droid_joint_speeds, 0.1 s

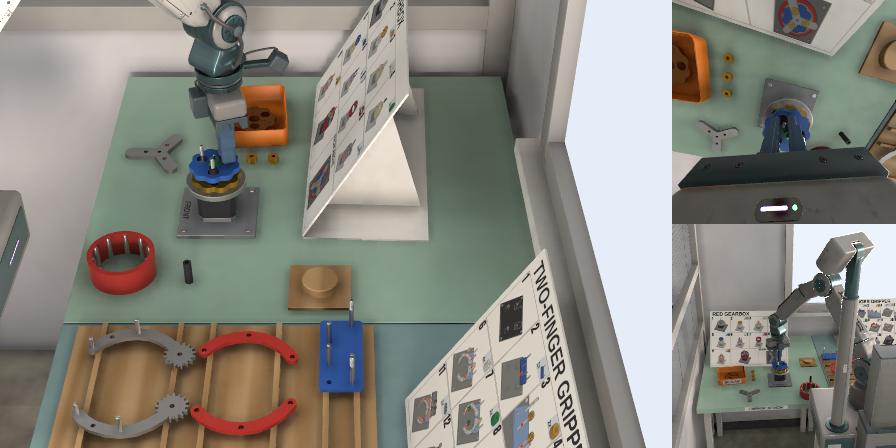R joints -35 37 8 103 -8 41 28, 449 339 109, 1 0 -100, 33 -94 0, 11. Torso joints 496. Base. Camera 631 -1023 1104, -1 77 -64, 100 1 0

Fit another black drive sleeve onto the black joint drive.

[0.00, 0.00, 0.00, 0.00, 0.00, 0.00, 0.00, 0.92, 0.000, 0.000, 0.000, 0.00]
